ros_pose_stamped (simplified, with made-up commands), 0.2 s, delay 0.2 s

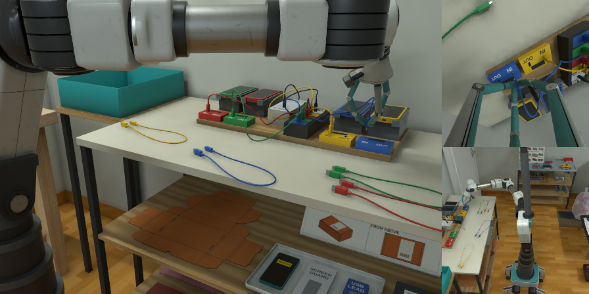R 729 -493 91, 40 4 -91, 77 52 36, 1, tips 0 -5 197, 11 6 199, -4 0 198. Base. Camera -305 -700 403, 78 51 -36, 55 -84 0
pose: {position: {x: 0.7289, y: -0.4927, z: 0.0907}, orientation: {x: 0.476, y: 0.855, z: 0.117, w: 0.170}}
gripper: {position: 0.0015}
thumb: {thumb_x: 0.0000, thumb_y: -0.0054, thumb_z: 0.1973}
index: {index_x: 0.0106, index_y: 0.0059, index_z: 0.1990}
middle: {middle_x: -0.0039, middle_y: 0.0005, middle_z: 0.1980}
base: {forward: 0.0000, left: 0.0000, turn_left: 0.000}

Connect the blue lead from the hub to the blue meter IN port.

pose: {position: {x: 0.7284, y: -0.4956, z: 0.0647}, orientation: {x: 0.455, y: 0.854, z: 0.157, w: 0.197}}
gripper: {position: 0.0310}
thumb: {thumb_x: 0.0000, thumb_y: 0.0146, thumb_z: 0.1888}
index: {index_x: -0.0207, index_y: -0.0113, index_z: 0.1831}
middle: {middle_x: 0.0240, middle_y: -0.0139, middle_z: 0.1830}
base: {forward: 0.0000, left: -0.0002, turn_left: 0.000}
